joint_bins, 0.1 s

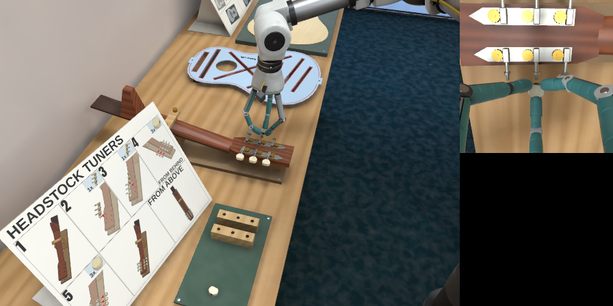R joints 92 63 -109 90 -90 73 -128, 518 -350 926, 1 0 -100, 91 -41 1, 13, tips 0 -13 198, 11 6 199, -12 6 199. Torso joints 439. Base. Camera 274 485 1668, 28 -67 -69, -92 -38 0

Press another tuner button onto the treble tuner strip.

128 128 128 129 128 128 129 0 128 128 128 128 128 128 128 128 128 128 128 128 128
